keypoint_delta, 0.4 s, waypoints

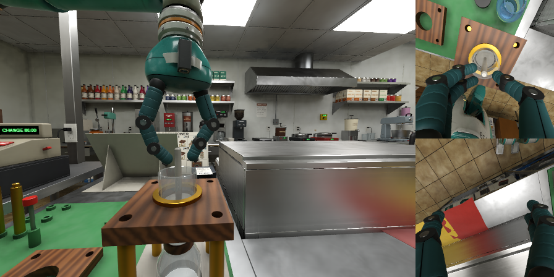R 391 -76 58, 0 100 0, -95 0 33, 126, tips 0 -75 146, 12 74 147, -12 74 147. L -41 32 200, -3 100 1, 95 3 31, 22, tips 0 20 146, 12 -20 147, -12 -18 146. Base. Head 19 4. Camera 283, 0 7 100, 100 0 0

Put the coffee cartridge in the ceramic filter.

L500479500511500503489499496t500508500i500492500m500491500 B500500500
